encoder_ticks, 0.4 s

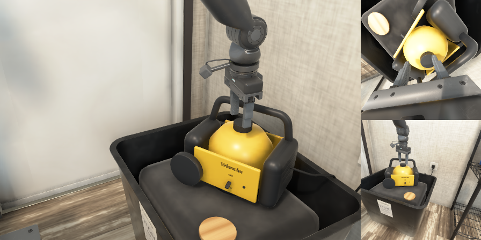R joints -12 76 -12 63 21 39 3, 772 73 352, 7 3 -100, 16 99 4, 57. Camera 285 -517 758, 41 77 -49, 88 -47 1
1913,2912,1909,2768,2284,2490,2079,57

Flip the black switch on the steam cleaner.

1978,2851,1994,2918,2247,2337,1870,50
